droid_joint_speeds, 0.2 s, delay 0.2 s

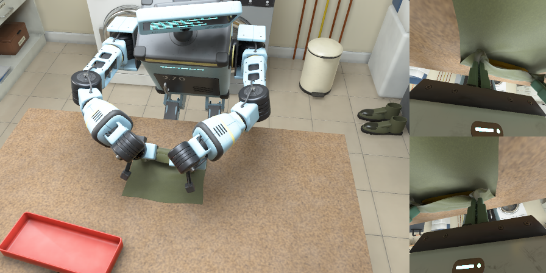R joints 131 10 -98 57 128 -112 -126, 522 -74 55, -61 2 -79, -3 -100 0, 2. L joints 131 9 -101 53 128 -113 -133, 534 84 43, -61 0 -79, -2 -100 1, 2. Torso joints 279. Base. Camera 1358 225 995, -70 -8 -70, -12 99 1

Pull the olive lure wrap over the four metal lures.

[-0.02, -0.02, 0.00, -0.05, 0.00, -0.03, -0.03, 0.85, -0.02, -0.02, 0.00, -0.05, 0.00, -0.01, -0.03, 0.85, -0.001, 0.000, 0.000, 0.00]
